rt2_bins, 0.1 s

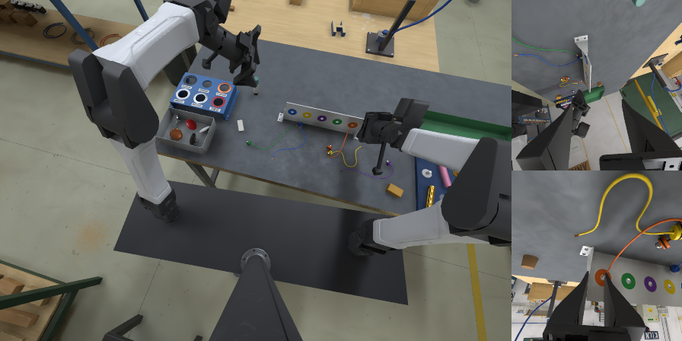R 441 -320 72, 70 10 -71, -14 99 1, 24. L 499 92 239, 20 -77 -60, 96 4 27, 75. Camera 9 9 680, 36 6 -93, 16 -99 0

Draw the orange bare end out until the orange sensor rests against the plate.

0 134 128 144 126 134 126 167 128 128 128 128 128 128 0
